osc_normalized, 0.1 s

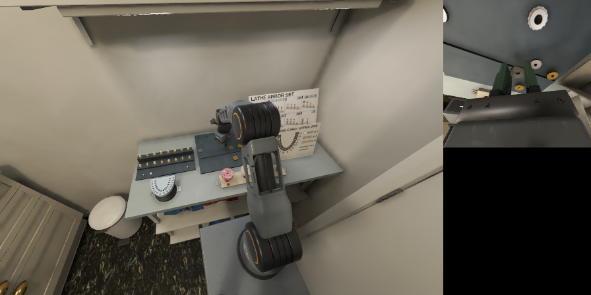R 564 -3 61, 0 0 -100, 56 -83 0, 25. Base. Camera 17 147 664, 65 -16 -75, -24 -97 0

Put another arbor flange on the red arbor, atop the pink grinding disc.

[-0.117, 0.024, 0.046, 0.000, 0.000, 0.000, 1.00, 0.000, 0.000, 0.000]
